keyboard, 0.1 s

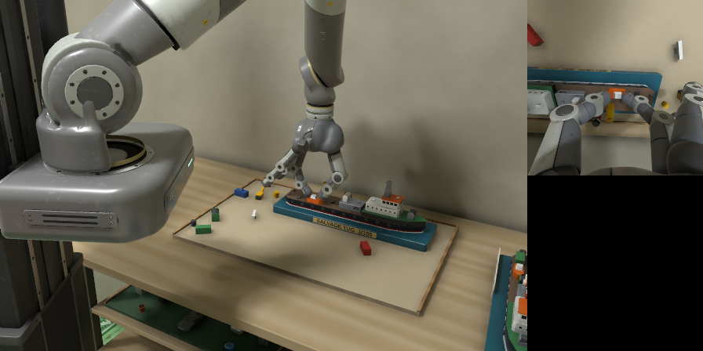R 127 490 1088, 1 100 0, -87 1 50, 18, tips 0 -20 175, 30 116 165, 0 21 178, -30 114 166. Base. Camera 567, 0 39 92, 100 -1 0

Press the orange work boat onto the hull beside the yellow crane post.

> r2 s1 z7 ring 0 2 0
